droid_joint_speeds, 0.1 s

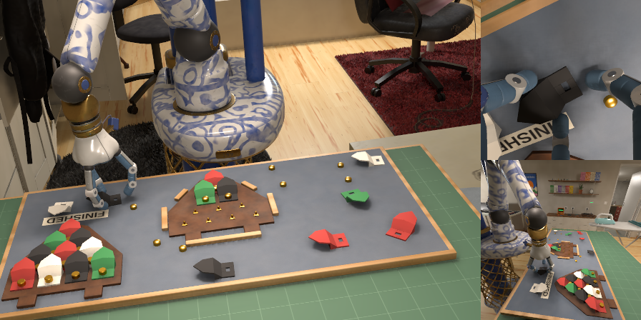R joints 35 28 0 111 7 44 -78, 406 -224 34, -1 11 -99, 80 60 6, 52, tips 0 -34 147, 29 17 146, -29 17 147. Torso joints 528. Base. Camera 1541 -43 707, -87 7 -49, 12 99 -8

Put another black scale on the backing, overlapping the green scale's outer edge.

[0.00, 0.00, 0.00, 0.00, 0.00, 0.00, 0.00, 0.75, 0.000, 0.000, 0.000, 0.000, 0.000, 0.000, 0.000, 0.000, 0.000, 0.000, 0.000, 0.000, 0.00]
